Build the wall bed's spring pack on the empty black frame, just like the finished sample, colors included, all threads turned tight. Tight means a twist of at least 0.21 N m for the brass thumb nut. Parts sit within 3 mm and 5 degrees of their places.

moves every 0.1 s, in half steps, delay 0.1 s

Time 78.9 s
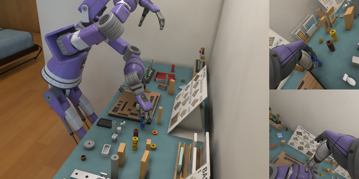C528 R523560549500600500596500473096t515488623i521606624m504606625r487607622e475553497 L519665490500600500430500572014t517465623i523436625m505437624r490458556e501612583

L505430524500498500500t500472487r500499499
L508438548500496500500e539474545
L510456572500494500500t500473488i497518494m500515493e546476563
L513474596500492500500t500474488i498517494e551482586
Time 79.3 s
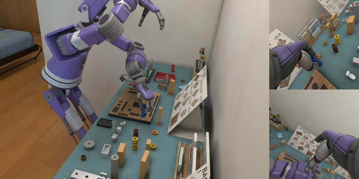C528 R523560548500600500596500473096t515488623i521606624m504606625r487607622e475553497 L520654499501600500428501570014t516466623i524436625m505437625r490457556e509607592

L516486614502492502500t500474489e547492601
L518492625502490502500i497516494m500514493e540498611
L518494629502490502500t501475490i497514495e530500619
L518496627502490502500t502476490i497513495m500513494e520500617
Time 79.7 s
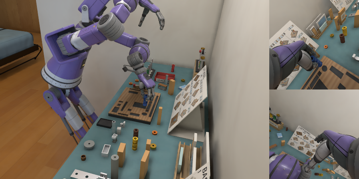C528 R523560549500600500596500473096t515488623i521606624m504606625r487607622e475552497 L523651527500600499423501564014t514466623i524437625m505437624r490457556e517606615

L518496629502490502500e512498622
L518494625502490502500e502494620
L518492629502490500500t502475490e492490624
L518494627502490500500t503474489i497514495m501514494e482488623
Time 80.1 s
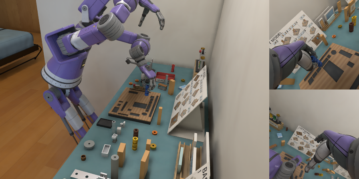C528 R523560549500600500596500473096t515488623i521606624m504606625r487607622e475553497 L527650551501600500420501559014t514466623i524437625m505437625r490457556e517605641

L518496627502490502500e472484625
L518494627500490502500e458482625
L516494626500490500500e448478620
L518494627502490500500
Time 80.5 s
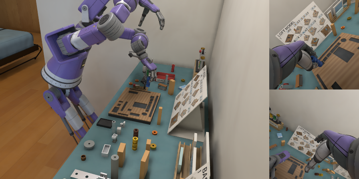C528 R523560549500600500596500473096t515488623i521606624m504606625r487607622e475552497 L530648577501600499415501553015t514466623i524437625m506437625r490457556e509601667

L518494625502490502500t503475489i497513495m499514493
L518492625500490502500
L518492627500490500500
L518492627500490500500
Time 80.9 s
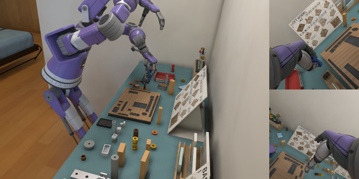C528 R523560549500600500596500473096t515488623i521606624m504606625r487607622e475553497 L533647604500600500412500547015t514466623i524437625m505437625r490457556e491595689

L516494628500490500500t503473489i497514495m500514493
L518492625502490500500
L518492625502490502500
L518492625500490502500
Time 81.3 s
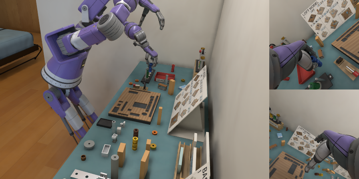C528 R523560549500600500596500473096t515488623i521606624m504606625r487607622e475553497 L537646631500600500409500541015t514466623i524437625m505437624r490457556e471588701

L518492625500490500500
L518494625500490500500e431478518
L518494625500490500500e442488512
L518492627500490500500
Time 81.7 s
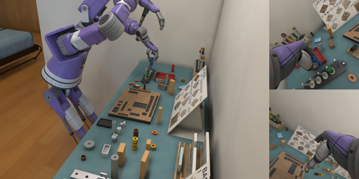C528 R523560549500600500596500473096t515488623i521606624m504606625r487607622e475553497 L540644657500600500406500534015t514466623i524437625m505437624r490457556e455583705

L516492622502492498500
L515494608502492500500
L513494590502492500500
L510496564
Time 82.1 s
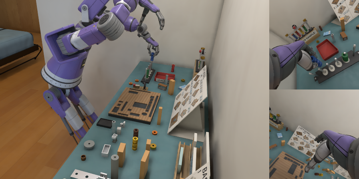C528 R523560549500600500596500473096t515488623i521606624m504606625r487607622e475552497 L543643680500600500404500529015t514466623i524437625m505437624r490457556e450581706

L505498540500496500500
L503498518500498500500
hold
L500500500
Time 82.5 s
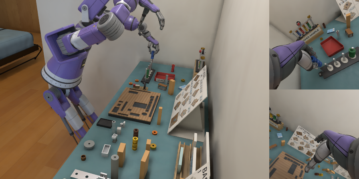C528 R523560549500600500596500473096t515488623i521606624m504606625r487607622e475552497 L544643685500600500404500527015t514466623i524437625m505437624r490457556e449581706

hold
Lt504474489
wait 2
L498502492
L496508486
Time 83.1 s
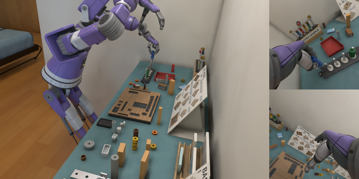C528 R523560549500600500596500473096t515488623i521606624m504606625r487607622e475552497 L543643685500600500404500527015t515467623i524437625m505437624r490457556e449581706

L491514480t503473488i497515494m501515493
L491520480
L493524484
L496528490
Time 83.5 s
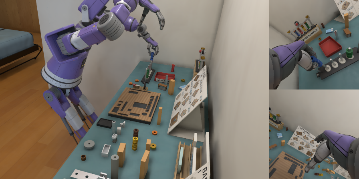C528 R523560549500600500596500473096t515488623i521606624m504606625r487607622e475552497 L542646681500600500404500527015t515467623i523437625m506437625r490457556e449580706

L498538496e506510500
L500552498
L500564500
L498570500
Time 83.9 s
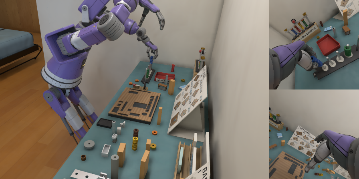C528 R523560549500600500596500473096t515488623i521606624m504606625r487607622e475553497 L542655680500600500404500527015t515467623i523437625m506437625r490457556e452582706

L500562500
L500548500
L500532500
L500518500
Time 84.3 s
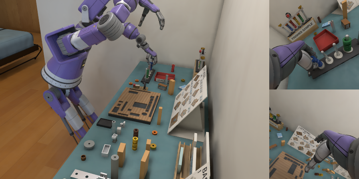C528 R523560549500600500596500473096t515488623i521606624m504606625r487607622e475553497 L542668681500600500404500527015t515467624i523437625m507437625r490457556e456584705

Lt503471488
hold
Lt504471487m499515492
hold
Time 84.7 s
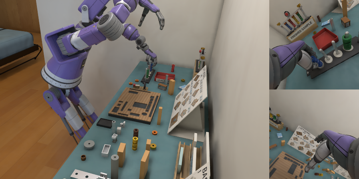C528 R523560549500600500596500473096t515488623i521606624m504606625r487607622e475553497 L542669681500600500404500527015t515467624i523437624m507437625r490457556e457584705

Lt502478491i498511496m499512494
L500502500500502500500t500492498i500504499m500504499
L500502500500504500500t500501500i500499500m501499500
Lt500502500i500499500m501498500
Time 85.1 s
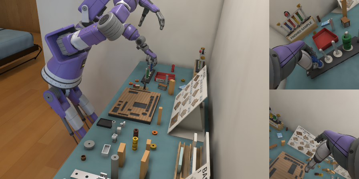C528 R523560549500600500596500473096t515488623i521606624m504606625r487607622e475553497 L542669680500600500404500529018t515469624i524436625m506436625r490457556e457584705

Lt500502500i499498500m501497500
L500500500500498500500t500501500i500498500m500497500
L500498500t500506500i500494500m500494500r500501502
L500490500t500509500i500493500m500494500r500501505
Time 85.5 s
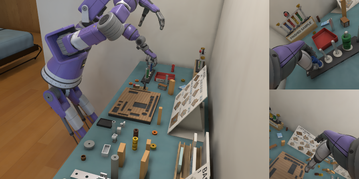C528 R523560549500600500596500473096t515488623i521606624m504606625r487607622e475553497 L542669680500600500404500528024t515471624i524433625m507433625r490457556e457584705

L500478500500498500500t500507500r500501506
L500460500i500499501m500498501r500501505
L502444502r500501505
L512434504500498500500r500501504
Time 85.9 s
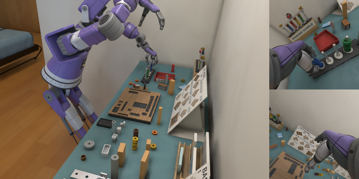C528 R523560549500600500596500473096t515488623i521606624m504606625r487607622e475553497 L542661681500600500404500527035t515478624i523428626m507428625r490459563e454582706

L526434507498492500500i500499500r500501503
L550454514498484500500i500499500m500499500
L575474522500478500500r500500501
L599494529502470500500
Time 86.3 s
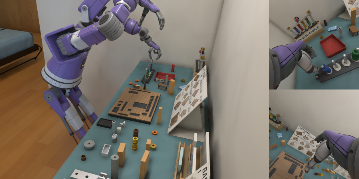C528 R523560549500600500596500473096t515488623i521606624m504606625r487607622e475553497 L551651684500600499402500517036t515478624i524428626m507428625r490460566e458583705

L615508534502464500500
L623516536500462500500
L619516534500464498500e606536451
L607514531502468498500e596526445
